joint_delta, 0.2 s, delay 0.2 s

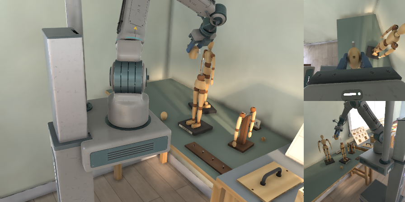R joints -66 31 -67 109 70 78 -121, 489 256 396, -3 62 -79, 100 6 1, 39. Torso joints 582. Base. Camera -261 -812 703, 41 81 -41, 90 -44 4

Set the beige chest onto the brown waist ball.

R585487494439435596465491 B500500500
